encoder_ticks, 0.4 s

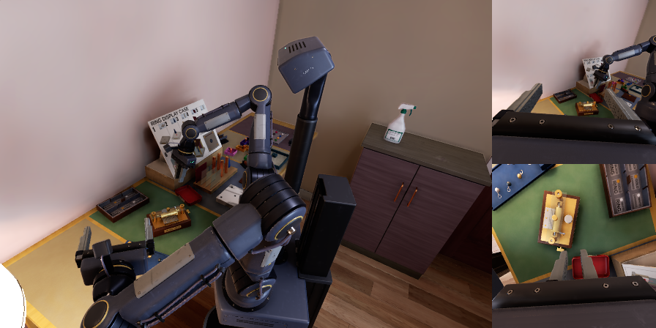R joints 75 25 74 116 -42 53 -32, 403 -286 1035, 18 19 -97, 76 -65 1, 22. L joints 26 -2 -15 107 64 98 61, 369 266 1295, 40 -91 -7, -91 -41 0, 110. Torso joints 587. Base. Camera 96 689 1779, 2 -84 -54, -99 -9 10
2897,2335,2887,3364,1572,2646,1689,22,2347,2028,1879,3267,2775,3158,2742,110,587,0,0,2048

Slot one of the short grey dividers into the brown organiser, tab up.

3303,2311,3111,3387,1697,2647,1450,22,2347,2028,1879,3268,2775,3157,2742,110,586,0,0,2048
